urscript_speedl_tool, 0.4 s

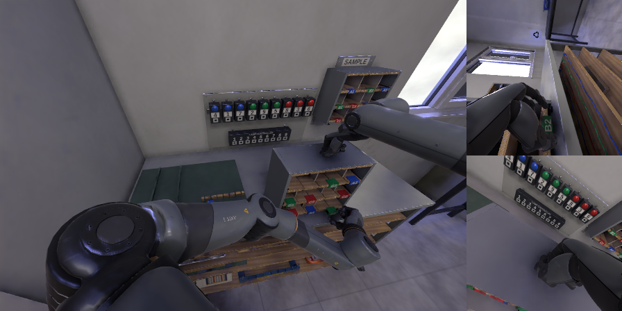R 357 364 451, -3 99 -16, -6 16 99, 0, tips 37 65 100, 25 45 63, 6 40 65, -13 37 59. L 449 612 369, -14 65 75, -90 24 -38, 32, tips 16 -13 123, 27 -80 125, 6 -44 75, -13 -40 67. Base. Head 37 38. Camera 644, 0 61 79, 100 0 0

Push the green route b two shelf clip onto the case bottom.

speedl(in_tool([0.000, 0.000, 0.000, 0.00, 0.00, 0.00]), a=5) # right
rq_move(255) # right
set_thumb([0.001, 0.004, -0.002]) # right
set_index([0.000, 0.000, 0.000]) # right
set_middle([0.000, 0.000, 0.000]) # right
set_ring([0.000, 0.000, 0.000]) # right
speedl(in_tool([-0.002, 0.000, 0.000, 0.01, -0.02, -0.01]), a=5) # left
rq_move(182) # left
set_thumb([0.002, -0.012, 0.000]) # left
set_index([0.000, 0.012, 0.000]) # left
set_middle([0.000, 0.000, 0.000]) # left
set_ring([0.000, 0.000, 0.000]) # left
set_base([0.000, 0.000, -0.002])
set_head([0.00, 0.00])
